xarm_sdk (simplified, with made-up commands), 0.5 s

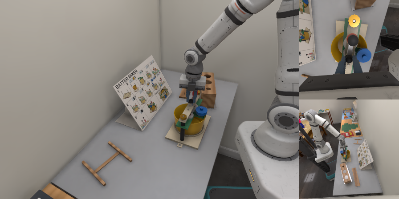R 355 -215 189, 1 1 -100, -98 22 -1, 19. Base. Camera 469 514 741, 9 -80 -60, -100 -7 -7
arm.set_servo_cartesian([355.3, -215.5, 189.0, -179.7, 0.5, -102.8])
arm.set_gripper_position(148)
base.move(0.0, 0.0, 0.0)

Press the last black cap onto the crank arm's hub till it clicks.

arm.set_servo_cartesian([354.8, -214.8, 189.4, -179.7, 0.5, -102.8])
arm.set_gripper_position(264)
base.move(0.1, 0.0, 0.0)
